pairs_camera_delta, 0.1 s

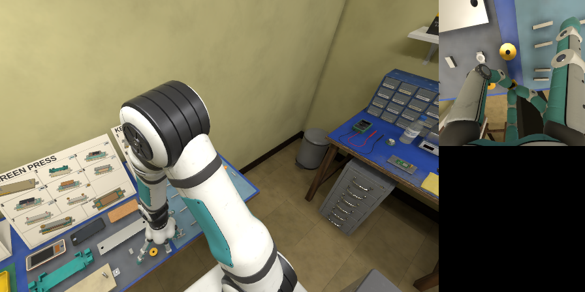R -206 355 812, -5 71 70, 91 33 -27, 12, tips 0 -14 133, 106 -34 135, 8 12 133, -8 11 133, -102 -33 138. Base. Camera 849, 0 -73 -69

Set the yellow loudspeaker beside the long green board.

position x=+0 y=-5 z=-5 rotation rx=-0.1 ry=+0.1 rz=-0.1 grip=-12 thumb thumb_x=+0 thumb_y=+2 thumb_z=-1 index index_x=+1 index_y=+0 index_z=+0 middle middle_x=-1 middle_y=-2 middle_z=-2 ring ring_x=+1 ring_y=-2 ring_z=-1 little little_x=+0 little_y=+0 little_z=+0
